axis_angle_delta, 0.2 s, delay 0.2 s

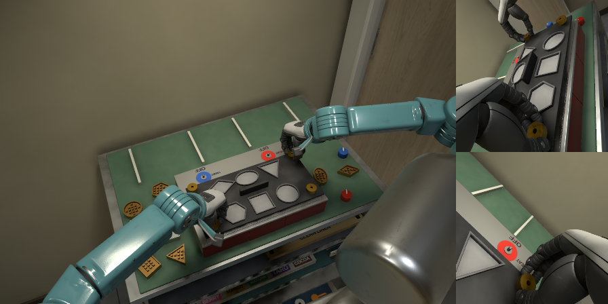R 591 -89 936, 0 0 -100, 100 4 0, 17, tips 15 31 124, 24 63 125, 6 63 125. L 465 189 936, 0 0 -100, -69 72 0, 17, tips 16 -31 124, 24 -63 125, 5 -63 125. Base. Camera 14 309 1683, 64 -23 -73, -37 -93 -3

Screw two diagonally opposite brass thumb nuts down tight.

right position: 0.2 -0.1 0.0; rotation: 0.00 0.00 -1.00 44.6; gripper: 0.2; thumb: 0.2 1.9 -0.7; index: -0.2 -0.9 -0.3; middle: 0.0 -0.8 -0.4
left position: 0.1 0.0 0.0; rotation: 0.00 0.00 -1.00 44.0; gripper: 0.2; thumb: -0.1 -1.9 -0.6; index: -0.2 0.9 -0.3; middle: 0.0 1.0 -0.4
base: 0.0 0.0 0.0
